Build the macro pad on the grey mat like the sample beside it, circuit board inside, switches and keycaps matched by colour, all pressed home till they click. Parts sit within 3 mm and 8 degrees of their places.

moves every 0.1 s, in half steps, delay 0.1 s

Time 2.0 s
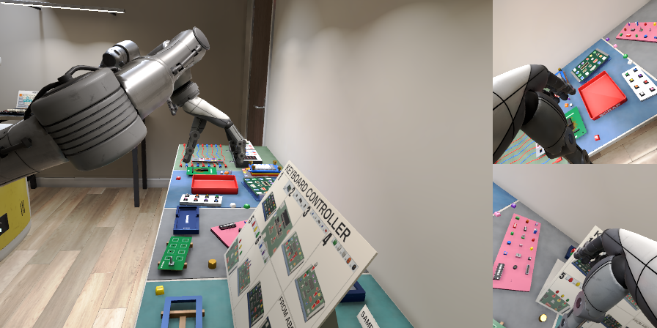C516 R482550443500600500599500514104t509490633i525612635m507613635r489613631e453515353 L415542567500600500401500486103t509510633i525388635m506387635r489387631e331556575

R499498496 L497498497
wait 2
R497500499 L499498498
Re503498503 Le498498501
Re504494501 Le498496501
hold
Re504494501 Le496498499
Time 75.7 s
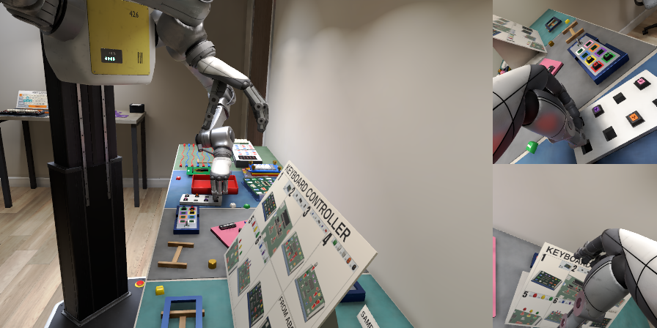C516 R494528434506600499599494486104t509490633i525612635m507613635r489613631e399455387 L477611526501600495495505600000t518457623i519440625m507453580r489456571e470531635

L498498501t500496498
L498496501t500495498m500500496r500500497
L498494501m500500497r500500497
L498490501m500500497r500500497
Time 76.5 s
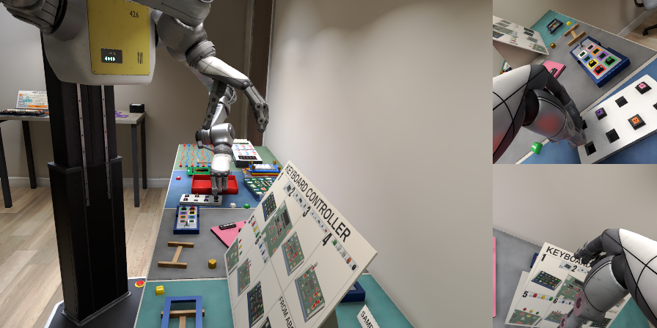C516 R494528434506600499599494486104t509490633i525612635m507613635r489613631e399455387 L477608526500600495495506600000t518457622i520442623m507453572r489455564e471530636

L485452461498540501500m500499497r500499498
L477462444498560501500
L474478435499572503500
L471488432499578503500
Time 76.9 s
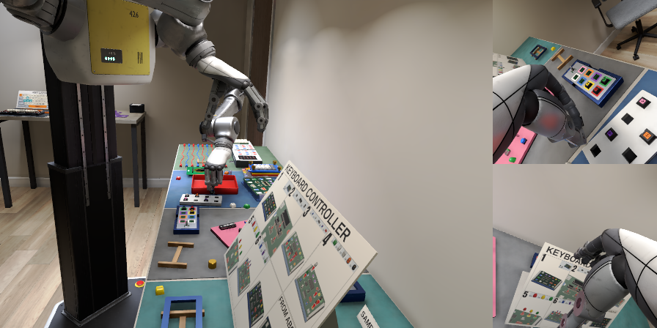C516 R494528434506600499599494486104t509490633i525612635m507613635r489613631e399455387 L473600516498600493533507594000t518457622i520442623m507452569r489454562e494518622

L471492432499578504500
L472494438499572504500
L476496443499566503500e586388291
L481502445501564502500e545426314
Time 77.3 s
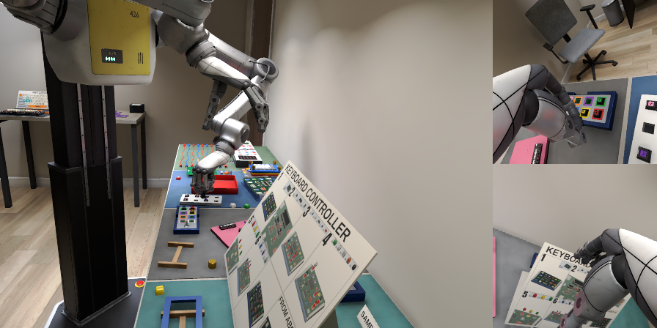C516 R494528434506600499599494486104t509490633i525612635m507613635r489613631e399455387 L468599504494600494571509570000t518457622i520442623m507452569r489454562e512504596

R496498501 L478508440501568502500e507484348
L469510441501566504500e484530385
L474516454501552504500e476544417
L484516472501532502500
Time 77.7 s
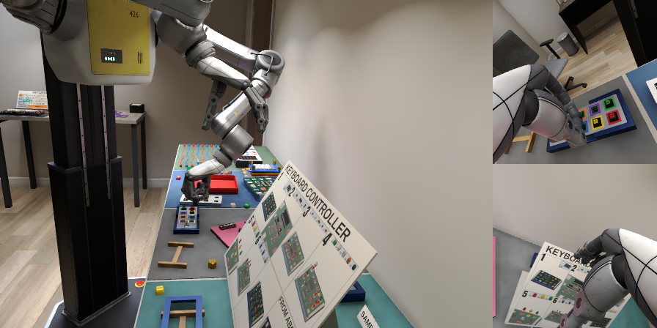C516 R494529433506600499599494486104t509490633i525612635m507613635r489613631e399454387 L463601493491600497594510532000t518457622i520442623m507452569r489454562e516498565

L492510488501514502500
L496502499500504500500
hold
hold
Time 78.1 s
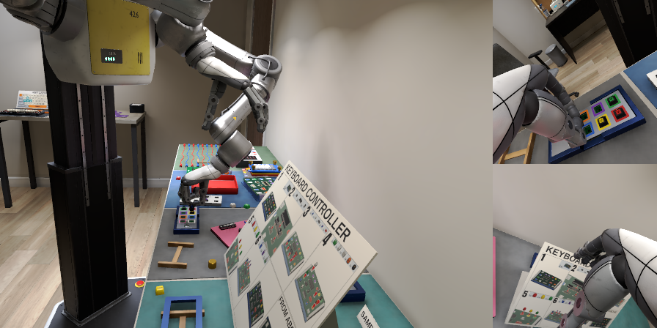C516 R494528434506600499599494486104t509490633i525612635m507613635r489613631e399454387 L462603490490599498597511522000t518457622i520442623m507452569r489454562e513502559

L498510501498498494500
L496516501497496491500
L494516502497494491500
L496512501497494492500
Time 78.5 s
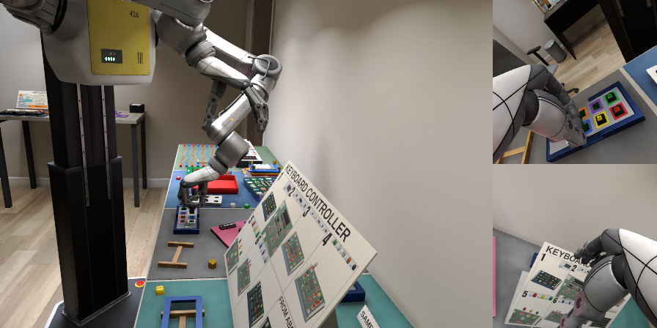C516 R494528433506600499599494486104t509490633i525612635m507613635r489613631e399455387 L462606490494600497597507524000t518457622i520442623m507452569r489454562e513502558

L497512503
L499512503
L499510504
L499508503
